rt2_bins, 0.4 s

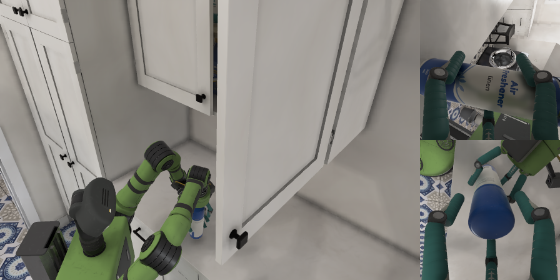R 372 199 217, -4 28 -96, -6 96 28, 77. L 383 216 115, 41 -80 -43, 57 -15 81, 78. Camera 393 -653 1089, 3 84 -55, 100 -3 0

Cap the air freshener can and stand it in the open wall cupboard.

0 130 118 163 132 130 126 62 127 130 131 128 128 130 83
